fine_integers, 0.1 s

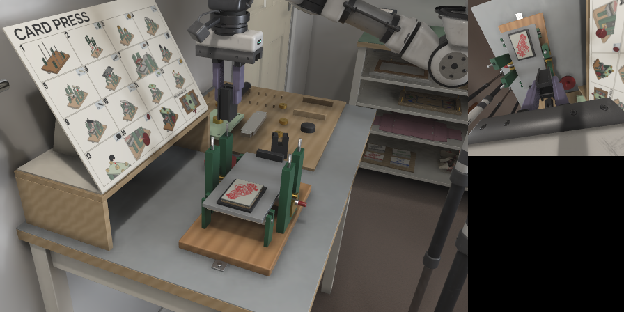R 641 375 252, -1 0 -100, 100 -2 -1, 25. Base. Camera 357 1095 550, 30 -82 -48, -93 -37 4
64073,37484,25206,-22410,-21886,141,2485,0,0,0

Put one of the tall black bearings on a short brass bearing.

64886,38633,22932,-22426,-21918,28,1116,-9,-7,-1
